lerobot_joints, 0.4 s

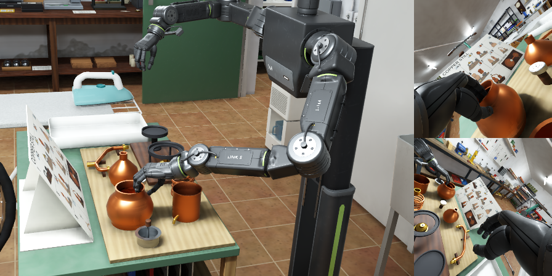R joints 113 88 -115 114 99 -47 -13, 471 -343 343, 8 5 -100, 82 57 9, 20, tips 13 23 104, 20 56 105, 5 55 105, -8 34 56, -18 33 50. L joints 33 41 -61 93 4 -24 52, 573 128 119, 38 -19 -91, -82 39 -42, 21, tips 13 -23 104, 18 -56 105, 3 -56 105, -10 -57 102, -23 -58 92. Torso joints 915. Base. Camera 870 1462 856, -31 -87 -39, -95 31 6
{"right_j1.pos": 113.4, "right_j2.pos": 88.3, "right_j3.pos": -114.6, "right_j4.pos": 114.0, "right_j5.pos": 98.6, "right_j6.pos": -46.9, "right_j7.pos": -12.7, "right_grip.pos": 24, "right_thumb_x.pos": 12.7, "right_thumb_y.pos": 23.1, "right_thumb_z.pos": 104.2, "right_index_x.pos": 20.4, "right_index_y.pos": 55.5, "right_index_z.pos": 104.9, "right_middle_x.pos": 5.0, "right_middle_y.pos": 55.3, "right_middle_z.pos": 104.9, "right_ring_x.pos": -8.4, "right_ring_y.pos": 33.7, "right_ring_z.pos": 55.6, "right_little_x.pos": -17.6, "right_little_y.pos": 33.2, "right_little_z.pos": 50.3, "left_j1.pos": 32.7, "left_j2.pos": 41.3, "left_j3.pos": -61.4, "left_j4.pos": 92.9, "left_j5.pos": 4.1, "left_j6.pos": -24.4, "left_j7.pos": 51.6, "left_grip.pos": 25, "left_thumb_x.pos": 12.8, "left_thumb_y.pos": -23.1, "left_thumb_z.pos": 104.5, "left_index_x.pos": 17.7, "left_index_y.pos": -56.0, "left_index_z.pos": 105.4, "left_middle_x.pos": 3.4, "left_middle_y.pos": -56.4, "left_middle_z.pos": 105.3, "left_ring_x.pos": -10.5, "left_ring_y.pos": -56.9, "left_ring_z.pos": 102.2, "left_little_x.pos": -23.1, "left_little_y.pos": -57.9, "left_little_z.pos": 92.0, "t1.pos": 915.0, "forward.pos": 0.0, "left.pos": 0.0, "turn_left.pos": 0.0}

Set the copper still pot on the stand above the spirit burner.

{"right_j1.pos": 113.4, "right_j2.pos": 88.3, "right_j3.pos": -114.6, "right_j4.pos": 114.0, "right_j5.pos": 98.6, "right_j6.pos": -46.9, "right_j7.pos": -12.7, "right_grip.pos": 25, "right_thumb_x.pos": 12.6, "right_thumb_y.pos": 23.4, "right_thumb_z.pos": 104.3, "right_index_x.pos": 20.4, "right_index_y.pos": 55.4, "right_index_z.pos": 104.9, "right_middle_x.pos": 5.0, "right_middle_y.pos": 54.8, "right_middle_z.pos": 104.8, "right_ring_x.pos": -8.4, "right_ring_y.pos": 33.6, "right_ring_z.pos": 55.6, "right_little_x.pos": -17.3, "right_little_y.pos": 33.3, "right_little_z.pos": 50.3, "left_j1.pos": 32.7, "left_j2.pos": 41.3, "left_j3.pos": -61.4, "left_j4.pos": 92.9, "left_j5.pos": 4.1, "left_j6.pos": -24.5, "left_j7.pos": 51.6, "left_grip.pos": 12, "left_thumb_x.pos": 12.8, "left_thumb_y.pos": -28.0, "left_thumb_z.pos": 104.5, "left_index_x.pos": 17.7, "left_index_y.pos": -49.2, "left_index_z.pos": 105.5, "left_middle_x.pos": 3.4, "left_middle_y.pos": -51.4, "left_middle_z.pos": 105.3, "left_ring_x.pos": -10.5, "left_ring_y.pos": -51.0, "left_ring_z.pos": 102.3, "left_little_x.pos": -23.2, "left_little_y.pos": -50.9, "left_little_z.pos": 92.1, "t1.pos": 915.0, "forward.pos": 0.0, "left.pos": -0.1, "turn_left.pos": 0.0}
